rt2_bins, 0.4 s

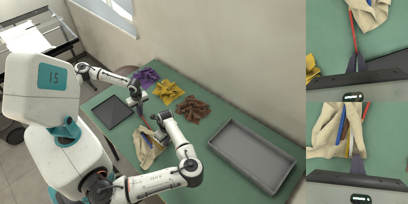R 453 -131 13, 0 0 -100, 100 1 0, 0. L 483 140 16, 1 0 -100, -98 22 -1, 7. Base. Camera 82 -532 1025, 40 52 -76, 74 -67 -7

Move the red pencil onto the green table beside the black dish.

0 128 128 128 128 128 128 255 137 161 131 129 129 131 243 128 128 128
